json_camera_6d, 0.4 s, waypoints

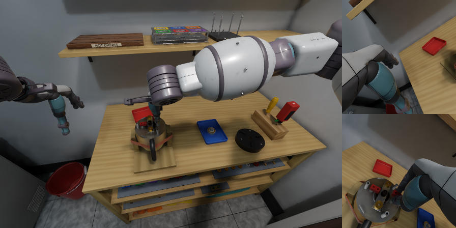R -59 9 572, -1 71 71, -18 -70 70, 0, tips 24 43 153, 24 71 155, 9 56 78. L -376 9 505, 0 74 67, 18 66 -73, 119, tips 22 14 152, 30 -130 154, 6 -130 154. Base. Head -10 42. Camera 620, 0 -74 -67
{"right": {"position": [-0.059, 0.009, 0.572], "rotation": [-0.985, 0.120, -0.128, -0.175, -0.696, 0.697], "gripper": 0.000, "thumb": [0.024, 0.043, 0.153], "index": [0.024, 0.071, 0.155], "middle": [0.009, 0.056, 0.078]}, "left": {"position": [-0.376, 0.009, 0.505], "rotation": [0.984, -0.120, 0.130, 0.177, 0.662, -0.729], "gripper": 0.119, "thumb": [0.022, 0.014, 0.152], "index": [0.030, -0.130, 0.154], "middle": [0.006, -0.130, 0.154]}, "base": [0.000, 0.000, 0.000], "head": [-0.173, 0.734]}

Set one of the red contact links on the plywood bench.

{"right": {"position": [0.016, 0.012, 0.564], "rotation": [-0.985, 0.120, -0.128, -0.175, -0.695, 0.697], "gripper": 0.000, "thumb": [0.030, 0.068, 0.144], "index": [0.029, 0.047, 0.145], "middle": [0.009, 0.056, 0.078]}, "left": {"position": [-0.376, 0.009, 0.504], "rotation": [0.984, -0.120, 0.131, 0.177, 0.662, -0.729], "gripper": 0.119, "thumb": [0.022, 0.014, 0.152], "index": [0.030, -0.130, 0.154], "middle": [0.006, -0.130, 0.154]}, "base": [0.000, 0.000, 0.000], "head": [-0.176, 0.734]}
